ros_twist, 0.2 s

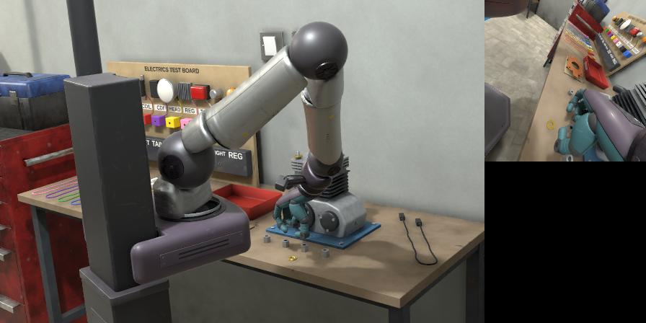R 345 57 854, 0 0 -100, -4 100 0, 20, tips 17 23 106, 17 71 107, 6 44 75, -10 40 65, -21 39 59. Base. Camera -523 -1169 1451, 50 82 -26, 84 -54 -7

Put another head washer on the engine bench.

twist: {linear: {x: -0.001, y: -0.001, z: 0.271}, angular: {x: 0.00, y: -0.01, z: 0.04}}
gripper: {position: 0.020}
thumb: {thumb_x: 0.000, thumb_y: 0.000, thumb_z: 0.000}
index: {index_x: 0.000, index_y: 0.000, index_z: 0.000}
middle: {middle_x: 0.000, middle_y: 0.000, middle_z: 0.000}
ring: {ring_x: 0.000, ring_y: 0.000, ring_z: 0.000}
little: {little_x: 0.000, little_y: 0.000, little_z: 0.000}
cmd_vel: {linear: {x: 0.000, y: 0.000}, angular: {z: 0.00}}
